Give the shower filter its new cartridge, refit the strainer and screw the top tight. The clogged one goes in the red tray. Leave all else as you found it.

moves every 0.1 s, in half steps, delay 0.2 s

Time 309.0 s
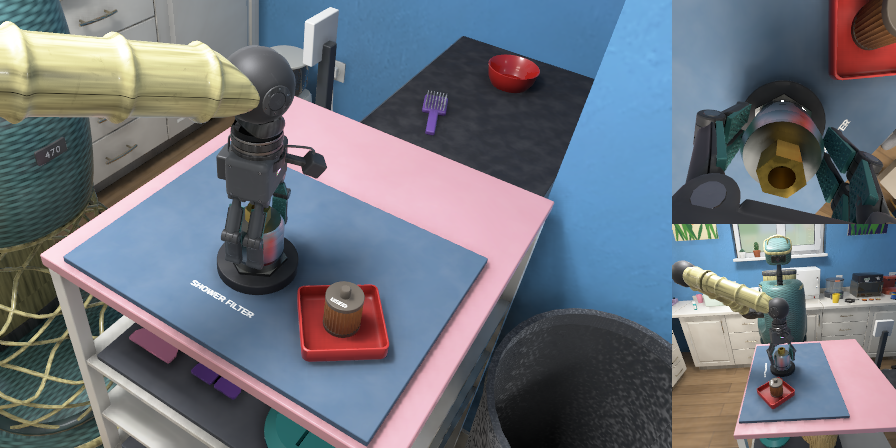C542 R483646411500600499483500401082e386557346

R500500500500394500500
R498500501502396499500
R498500501500396500500
R501502502500396500500
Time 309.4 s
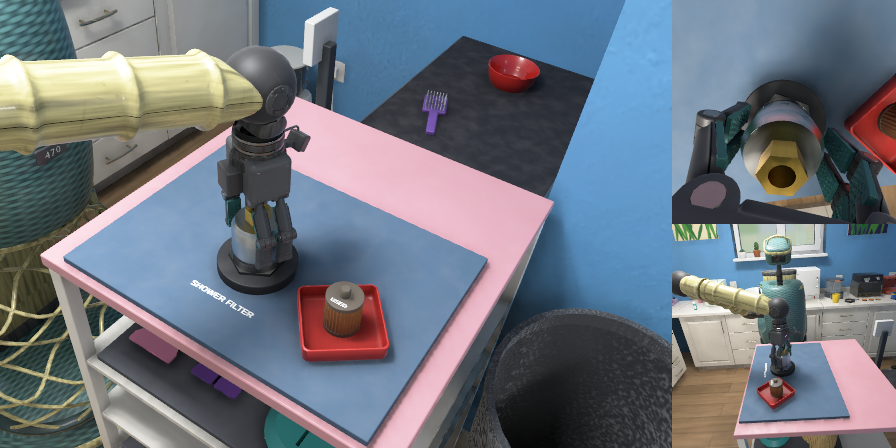C542 R483646411500600500552500415082e388567340

R501502502500396500500
R500500500500398500500e509544480
R500500500500398500500
R500500500500398500500
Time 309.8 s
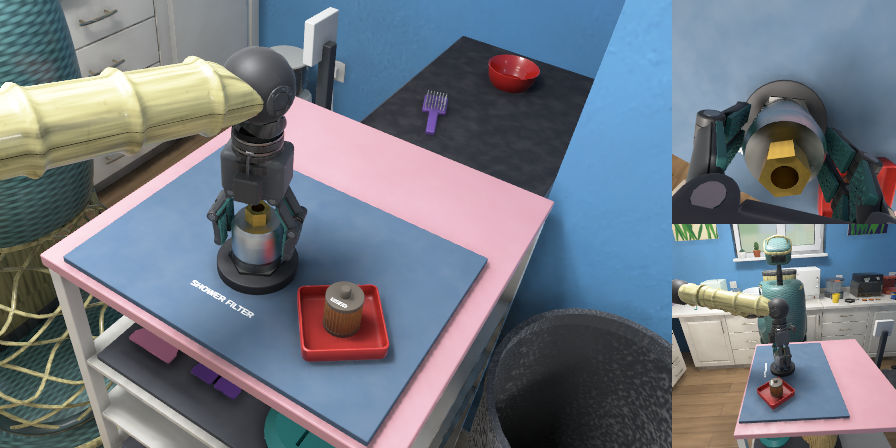C542 R483646411500600500599500488082e389575336

R501500502500398500500
R501500502500396500500
R500500500500398500500
R498500501500398500500
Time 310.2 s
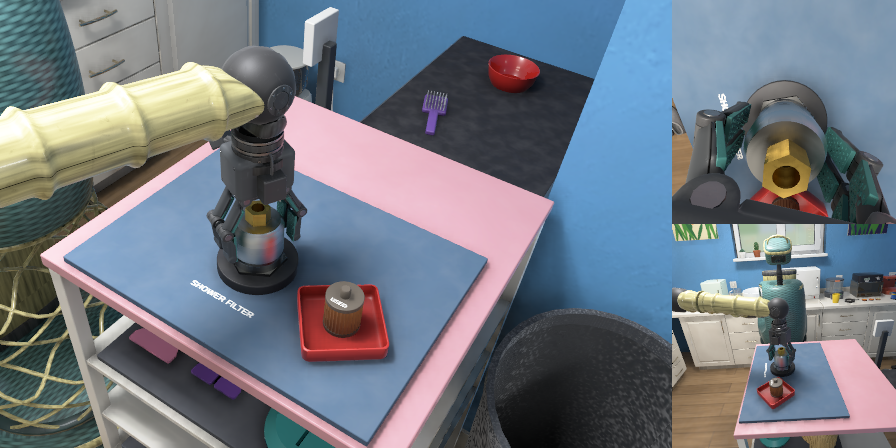C542 R483646411500600500584500554082e391584332

R499500503500396500500e509534492
R501502502500398500500
R502500499500398500500
R500498500499408498500
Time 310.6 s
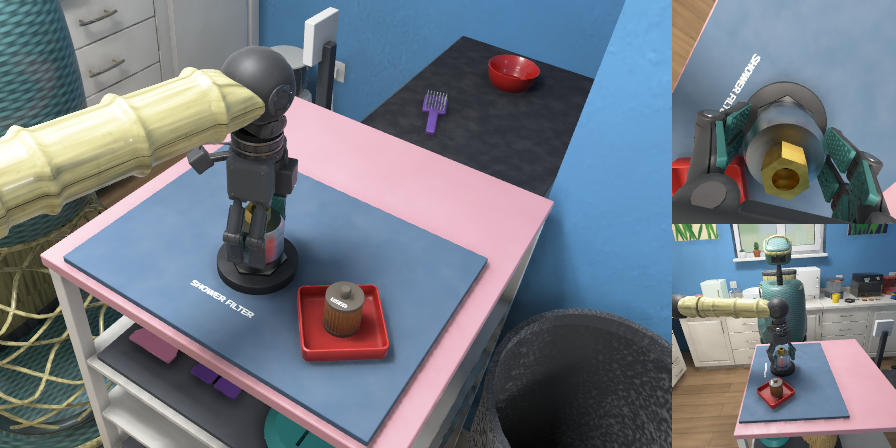C542 R483646412500600500512500599082e393590330

R499500503499434498500
R498502501500462500500
R500500500500482500500
R500500500500494500460
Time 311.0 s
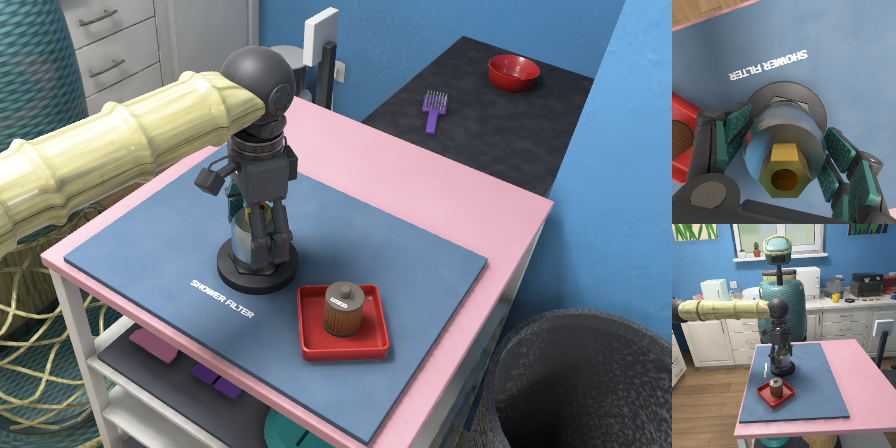C542 R483646412500600500454500589082e394595329

R501500502500498500460
R500500500500498500460
R500500500498500501460
R500500500498500501490
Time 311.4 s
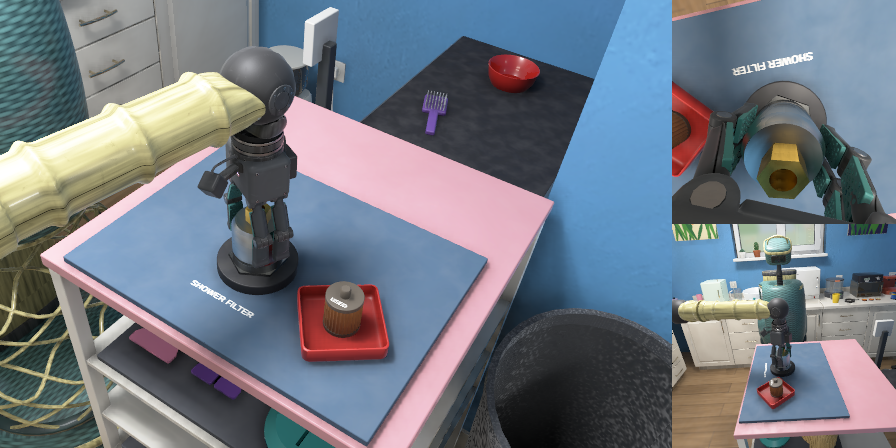C542 R483646412500600500449500586069e394596329

R500500500500500500490
R500500500500500500490
hold
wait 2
R500500500500544500500e501496502
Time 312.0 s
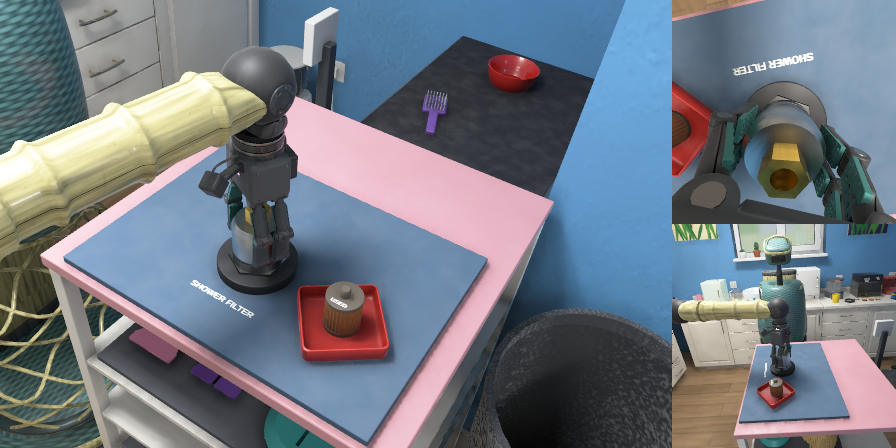C542 R483646412500600500448500586069e394596329

R500500500500588500500
R500500500500604500500
R500500500500604500500
R499500498500604500500
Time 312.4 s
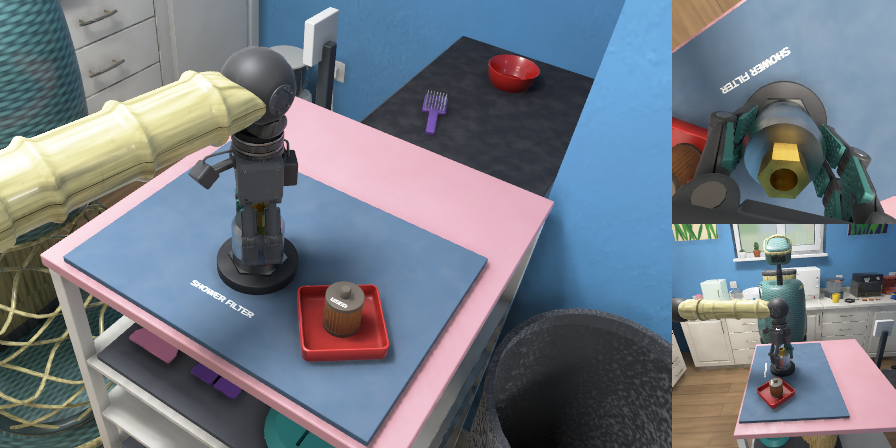C542 R483646412500600500489500599069e394594330

R499500498500602500500e492474507
R499500498500602500500
R499500498501604502500
R499500498498604501500
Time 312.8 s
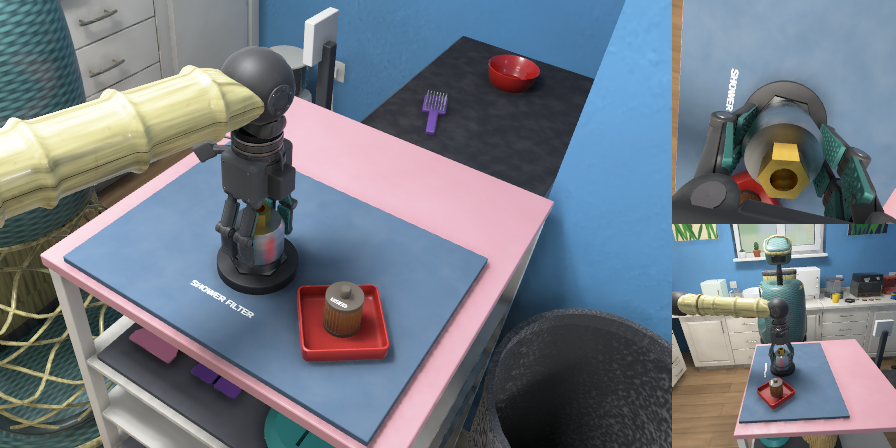C542 R483646412500600500563500578069e392587331

R499500498498602501500
R499500498500602500500
R499500498500604500500e493470511
R499500498499604503500
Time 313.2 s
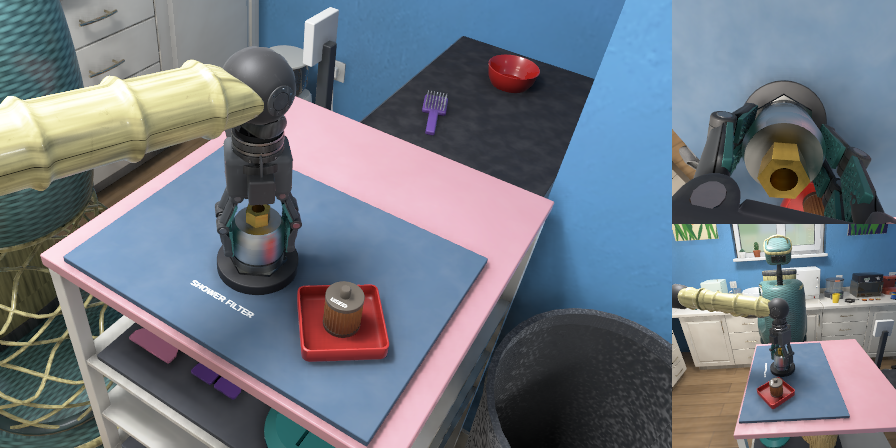C542 R483646412500600500599500510069e391580334

R499500498499602503500
R497500499498604501500
R497500499498606501500
R497500499501608502500
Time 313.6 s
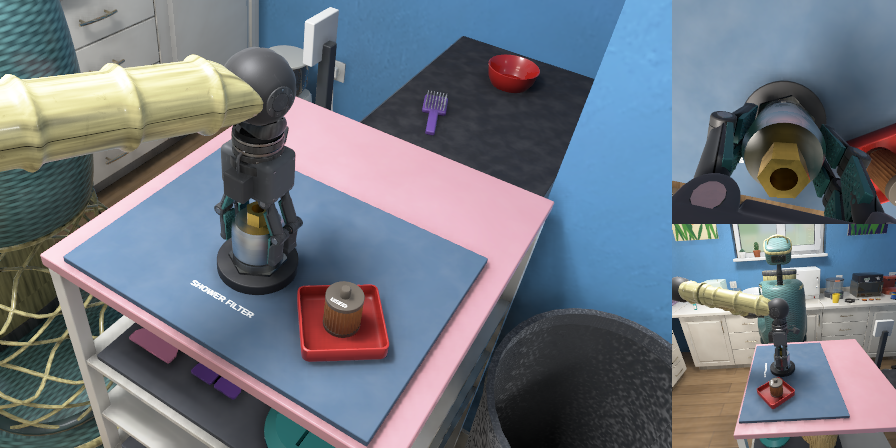C542 R483647411500600500578500437069e389573337

R497500499501608502500
R497500499501608502500
R498500501498610501500
R498500501498610501500e495454534
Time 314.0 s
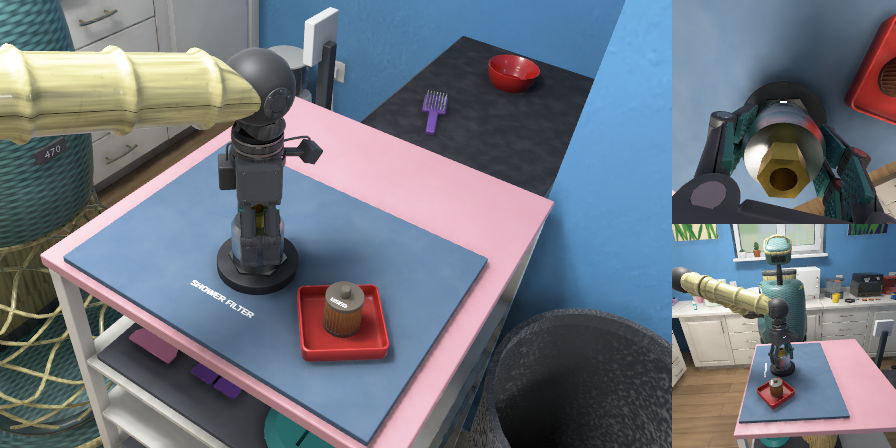C542 R483647411500600501506501400069e387563342

R498498501500608500500
R500498500501608502500
R500500500499608503500
R500500500498608501500
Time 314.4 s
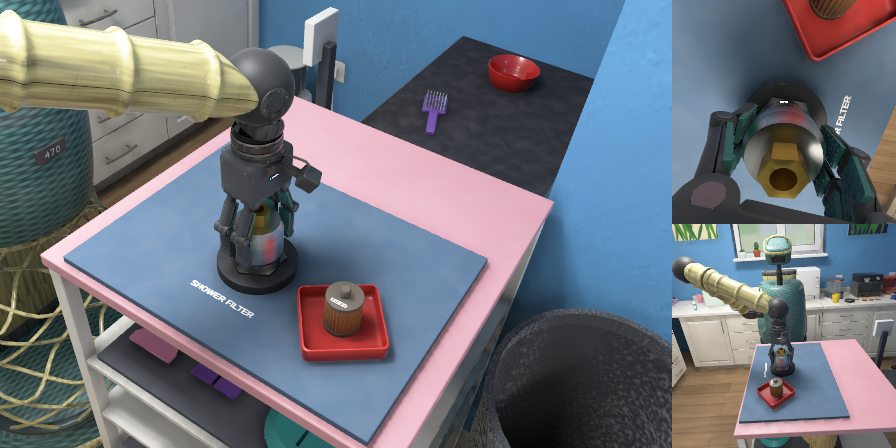C542 R483647411500600500430501428069e385553349

R500500500498608501500
R500500500498608501500
R500500500498608501500
R500500500499608503500
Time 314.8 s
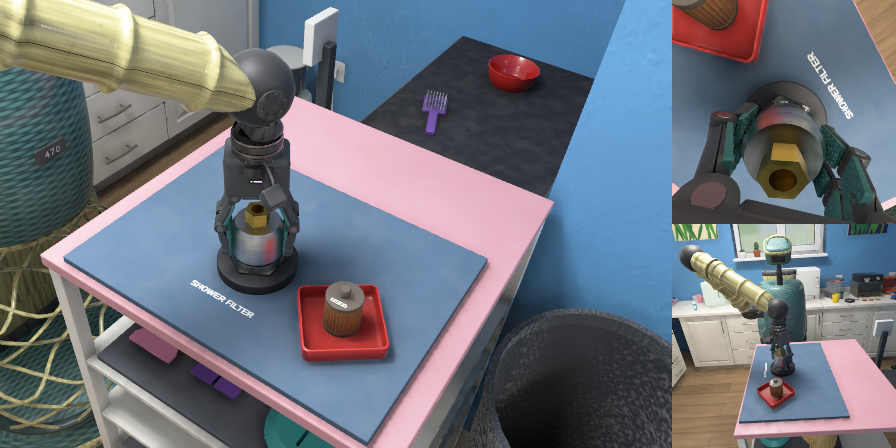C542 R483647411501600501400501503069e384541360

R500500500499608503500
R500500500499596503500
R500500500498566501500
R500500500498540501500
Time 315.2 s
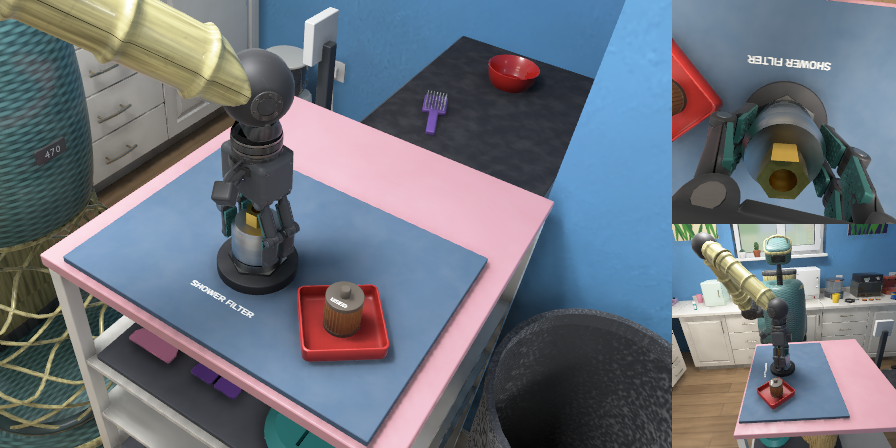C542 R483647411501600500434500575069e384530376

R500498500501520502500
R500498500501506502512
hold
hold
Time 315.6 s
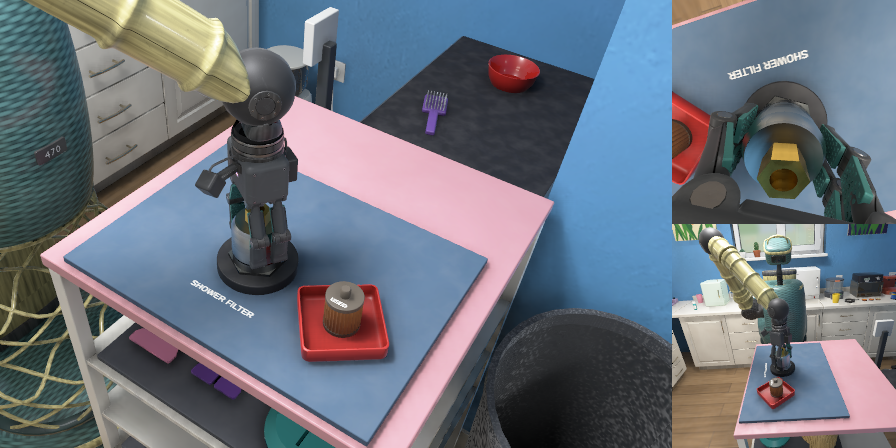C542 R483647411500600500456500590069e384525384

hold
hold
hold
R500500500500454500500
R500500500500408500500
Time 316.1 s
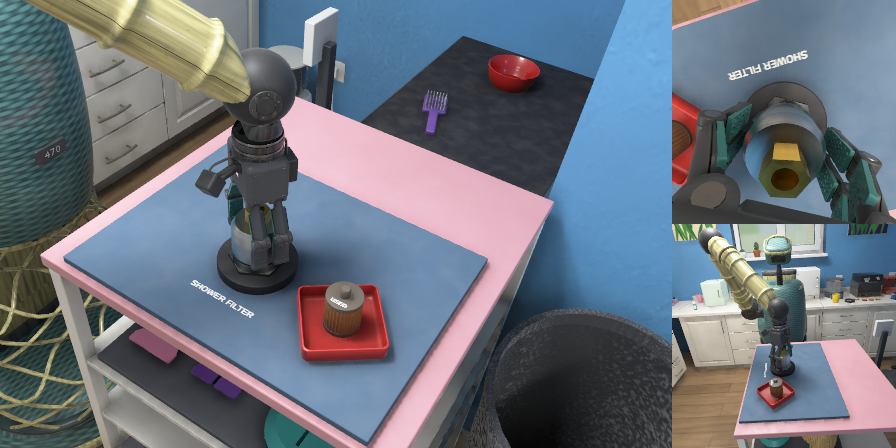C542 R483647411500600500456500590081e384525384

R501502497500394500500
R500500500499392498500
R499500503502390499500
R500500500502392499500
